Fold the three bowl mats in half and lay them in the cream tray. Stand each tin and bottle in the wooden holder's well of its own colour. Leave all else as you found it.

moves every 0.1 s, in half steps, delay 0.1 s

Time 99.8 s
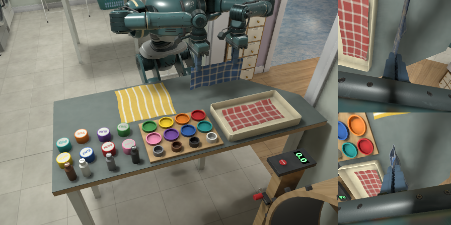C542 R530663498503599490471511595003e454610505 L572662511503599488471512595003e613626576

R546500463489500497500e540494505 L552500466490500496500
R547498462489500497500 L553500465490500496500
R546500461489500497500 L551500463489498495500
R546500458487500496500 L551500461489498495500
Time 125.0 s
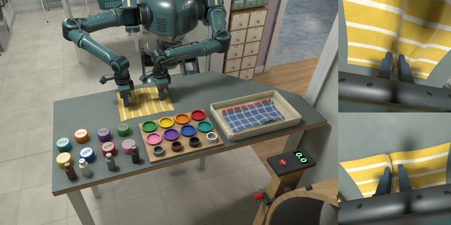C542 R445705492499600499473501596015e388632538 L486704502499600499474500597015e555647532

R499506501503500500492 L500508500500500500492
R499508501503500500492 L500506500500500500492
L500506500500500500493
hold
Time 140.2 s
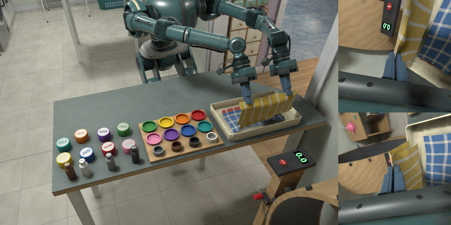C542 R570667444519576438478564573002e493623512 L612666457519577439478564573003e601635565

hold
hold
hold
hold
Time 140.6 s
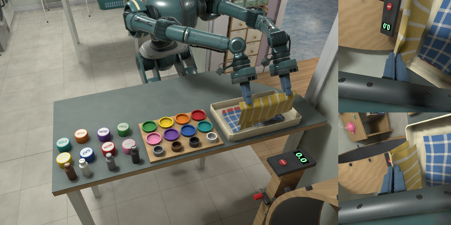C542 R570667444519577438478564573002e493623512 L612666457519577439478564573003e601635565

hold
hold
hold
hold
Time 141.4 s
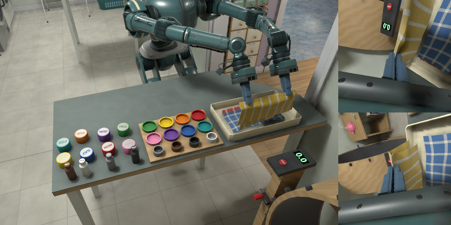C542 R570667444519577438478564573002e493623512 L612666457519577439478564573003e601635565

hold
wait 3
R500506500 L500504500
R499510501 L499508501e504494504
R497516503 L500514503e507500507
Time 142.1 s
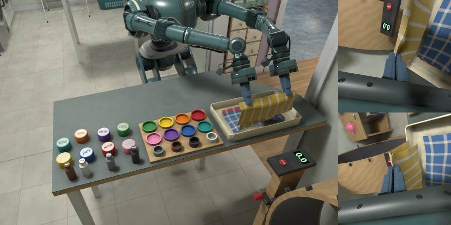C542 R570668444519577438478564573002e493624512 L612667457519577438478564573003e601635565

R497518506 L500516506
R497522509 L497522509
R496522510503500500500 L496522510503500500500
R495522511504500501500 L496522513
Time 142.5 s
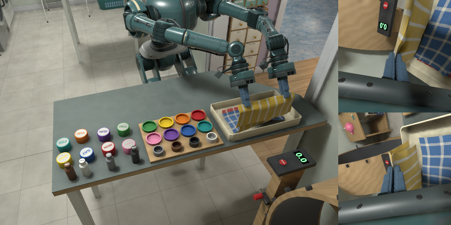C542 R570672446519577439477564574002e491624511 L612671459519577439478564574003e603637566

R495520514 L495522517503500500500
R495520520504500501500 L495520520504500501500
R493518521504500501500 L495518520504500501500
R493516521504500501500e491492497 L493518521504500501500
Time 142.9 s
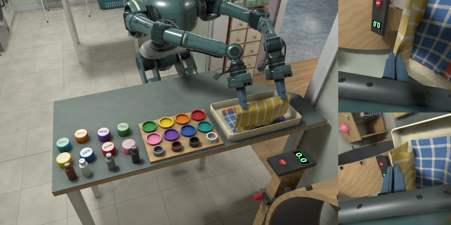C542 R569677450518579441477561576002e489625510 L610676463518579441477562575003e607639569

R493516521504500501500 L493516521504500501500
R493516521504500501500 L495516523504500501500
R493516521504500501500 L493516521504500501500
R493516521504500501500 L493516521504500501500
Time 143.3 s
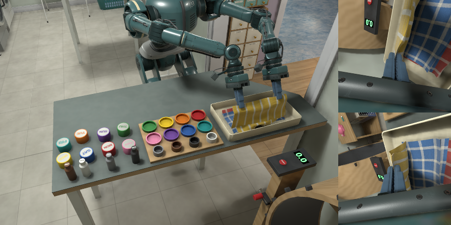C542 R567680455517581444476559577002e487624509 L609679467517581444477559577003e610640572

R492516520506502503500 L493518521506500503500
R493518521506500503500 L493518521506500503500
R493520521506500503500 L493518521506500503500
R493520521507500501500 L495518520507500501500
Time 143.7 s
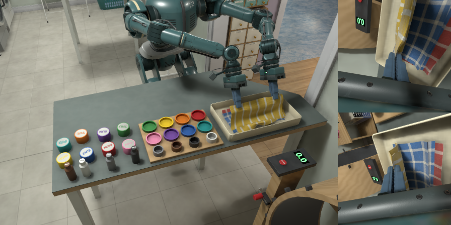C542 R566684460516583447476555580002e486624508 L607683472516583447476555580003e612642575

R495518520507500501500 L495518520507500501500
R493520519504500501500 L495520520504500501500e509502508
R495520517504500501500 L495522520504500501500e509498508
R495522517506500503500 L495522517506500503500e506504508
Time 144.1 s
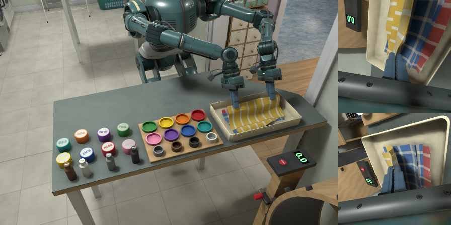C542 R564689464515586451475551582002e485625507 L606688477515586451475552582003e614642577

R493522516506500503500 L496520516506500503500
R495522514504500501500 L496522516504500501500
R495522514504500501500 L495524514504500501500
R496522513504500501500 L496520513504500501500
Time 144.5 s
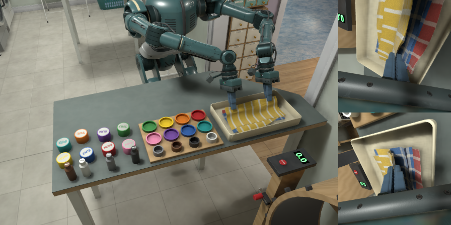C542 R563694467514588454474548584002e484626507 L605693480514588454475548584003e615644578

R497520511 L497518511
R499514507501500501500 L497514509503500500500
R499508504 L499510504
hold
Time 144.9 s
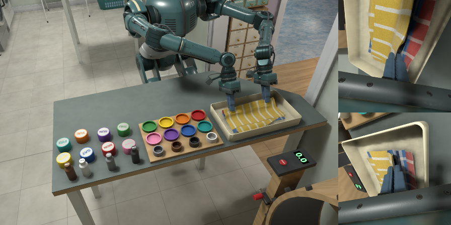C542 R563697469513589455474546585002e484628507 L605696482513589456474547585003e615646579

R499502501 L500502500
hold
hold
R501496499 L501496499
R501492496 L503492497
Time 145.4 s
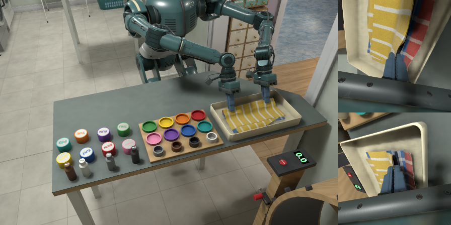C542 R563697469513589455474546585002e484628507 L605696482513589455474547585003e615646579

R503486491 L503486494
R504482490499500499500 L503482491499500499500
R503480489497500497500 L504480490496500499500
R504476484496500499500 L504480487496500499500
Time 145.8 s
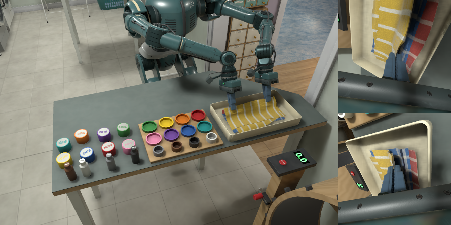C542 R563693467514588455475548584002e484626507 L605692480514588454475548584003e615644578

R505476483496500499500 L507478484496500499500
R505478483496500499500 L505478483496500499500
R505480483494500497500 L505478480494500497500
R507480481493500499500 L507478481494498497500
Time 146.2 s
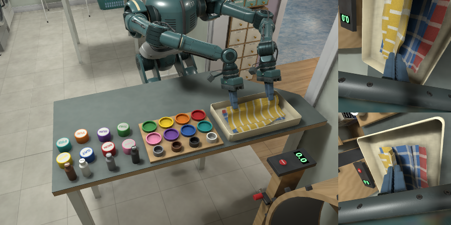C542 R565688463515586451475551582002e485625507 L606687476515586451475551582003e613643576

R505480480493500499500 L507480481494498497500
R505480480494500497500 L507482479493500499500
R507480479496500499500 L507482479493500499500
R507480479496500499500 L508480480494500497500
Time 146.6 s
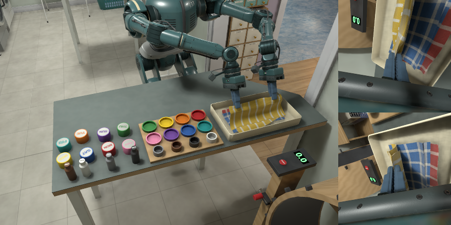C542 R566684459516584448476555580002e486624508 L608683472516583447475555580003e612642574

R508482480494502497500 L509482479494500497500
R508484477493500499500 L508482477494500497500
R509486479494500500500 L509484479496500499500
R509488479496500499500 L512486478496500499500
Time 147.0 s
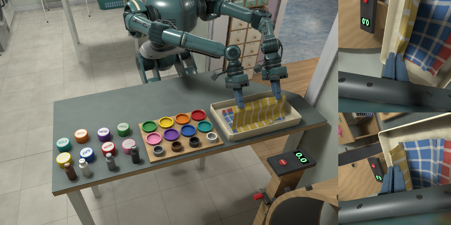C542 R568680454517581444477558578002e488624509 L610679467517581444476558578003e609640572

R512488478494500497500 L514490477494500497500
R515490478 L515490478494500497500
R514492480496500499500 L514492480496500499500
R512494484496500499500 L512494484496500499500
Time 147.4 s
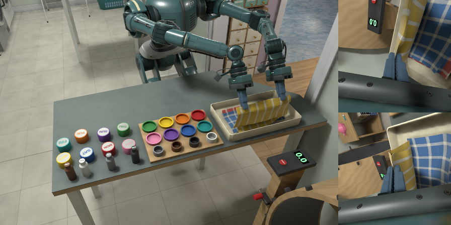C542 R571678449518579442477561576002e492626511 L613677462518579441477561576003e606640569

R510496487496500499500 L510496487
R508498491497500500500 L508498491497500500500
R503498494 L504498496
hold
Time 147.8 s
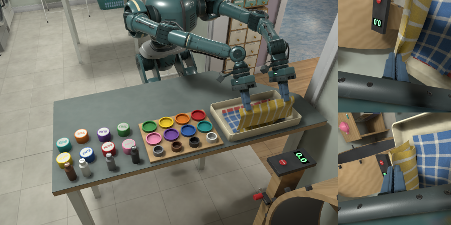C542 R573677447518578440478562575002e495628513 L614676460518578440478563575003e605640568

hold
hold
R500500500
hold
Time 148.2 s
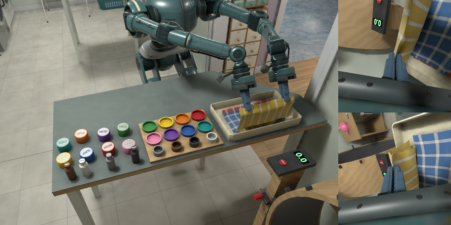C542 R573677447518578440478562575002e495628513 L614676460518578440477563574003e605640568

hold
hold
hold
hold
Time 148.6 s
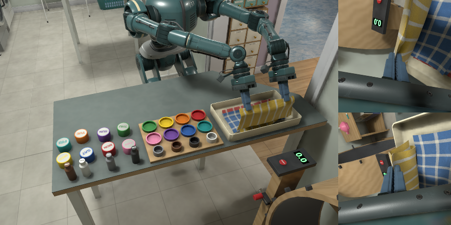C542 R573677447518578440478562575002e495628513 L614676460518578440477563574003e605640568

hold
R501504499 L501504499
R504508498 L504508498
R504512498 L506512497
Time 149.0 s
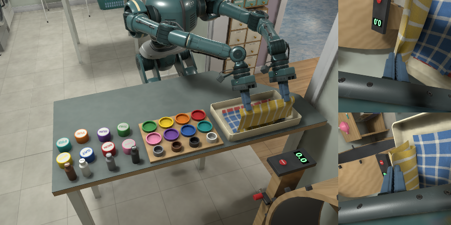C542 R573678447518578440478562575002e496628513 L615677460518578440477563575003e605641568

R504514498497500500500 L506514497
R503516500 L503516500
R500520503500500500500 L500518503e504502501
R499520507501500501500 L499520507501500499500
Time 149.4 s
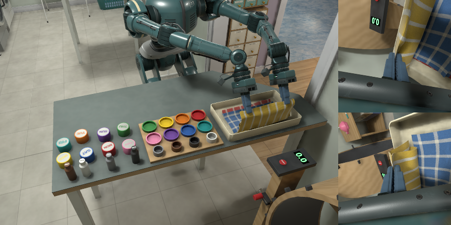C542 R574682447518578440477563574002e496630513 L616681460518578440477563574003e605642568

R496518513 L496518513503498500500
R493516516503500500500 L495516517
R492514517504500501500 L493516519504500501500
R492514517504500501500 L493516519
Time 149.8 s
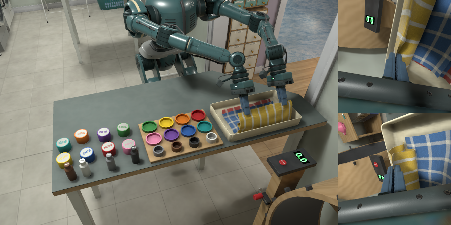C542 R572686451518579441477561576002e494630512 L614685463518579442477561576003e607643570

R492512517504500501500 L492514517504500501500
R492512517504500501500 L492514517504500501500
R492514517504502501500 L493514519504500501500
R492516517504500501500 L493514519504500501500
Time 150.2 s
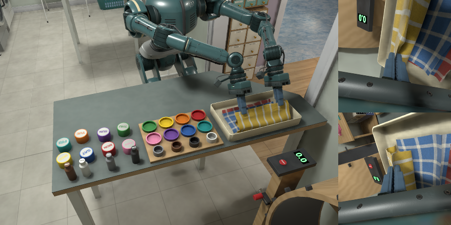C542 R571688454517581444477559578002e492630510 L613688467518581444476558578003e610644572

R493514516504500501500 L493514516504500501500
R493514516 L493514516
R493516519501500501500 L495514517503500500500
R493514516503500500500 L495514517
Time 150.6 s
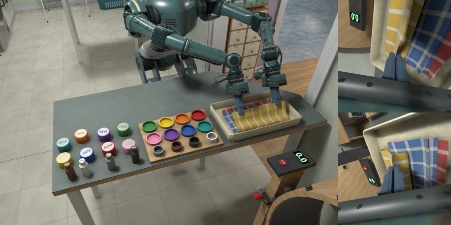C542 R569692458516582446476557579002e490630509 L611691471517583446476556579003e612645575

R492514514504500501500 L493516516501500501500
R493516516 L493516516503500503500
R493516516501500501500 L493514516
R493512513 L495512514503500500500
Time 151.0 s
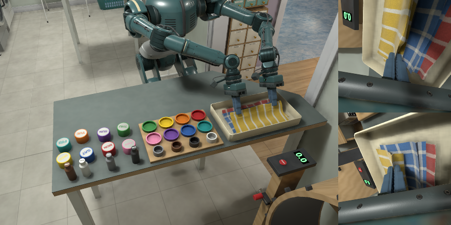C542 R568695462516584447476555580002e488630508 L610694474516584448475555580003e614647577

R495510511 L496512513
R497508509 L496510510
R499506507501500501500 L496506507
R497504503
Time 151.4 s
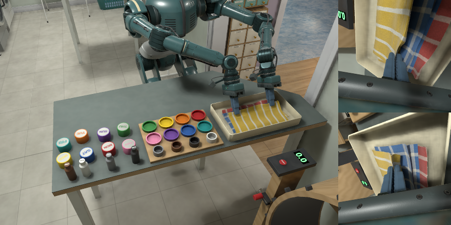C542 R567697464515584448475554580002e488630508 L609696477516584448475554580003e615648578

hold
R500500500
hold
L500500500
L501500501
R500500500500498500500 L500500503500498500500
R501500501501496499500 L499502507500496500500
R500500500501494499500 L499502510500494500500e504490501
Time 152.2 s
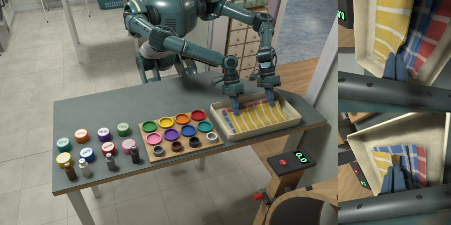C542 R567697464516584448474554580002e487630508 L609696477517584448475554580003e615648579

R501500501500494500500 L499500510501494501500e504490504
R501500501500492500500 L499498510501492501500
R501500501500492500500 L497500511500492500500
R501500501500492500500 L496502513500492500500
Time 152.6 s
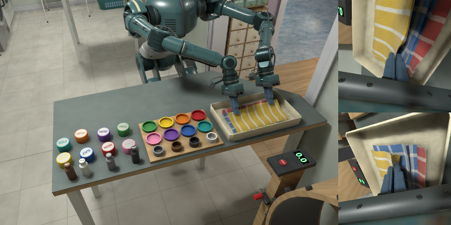C542 R567697464519584450470554579002e486630507 L608696480519584450470554579003e616646580

R501500501501494501500 L497502511501494501500
R500500500501494501500 L499502510503494500500
L499500507
R500502500500498500500 L499500504500498500500
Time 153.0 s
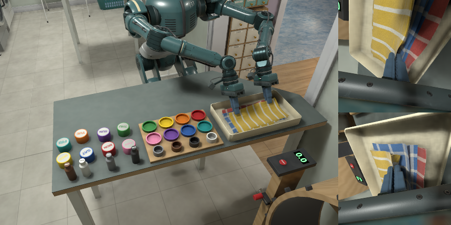C542 R567697464521585451466553578002e485630507 L608697482521585452466553578003e616646580

hold
R500500500
hold
hold
R500498500500500500514 L500498500500498500513
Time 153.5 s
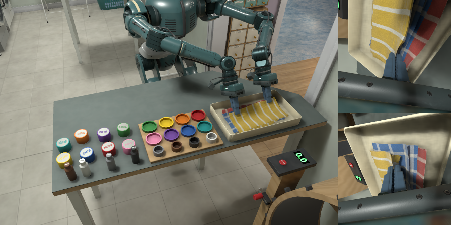C542 R567697464522585451466553578002e485630507 L607697482521585452466553578003e617646580

R500496500 L500496500
hold
hold
hold
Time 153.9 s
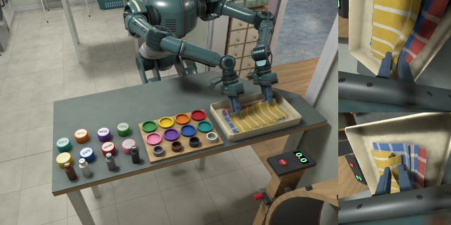C542 R567697464522585451466553578016e485630507 L607696482522585452465553578016e617646580

R497496503 L497496503
R495492509 L496492507
R493488513 L495486514
R492484517503498500500 L492482517501502501500
R491480521504498501500e487476499 L489478520
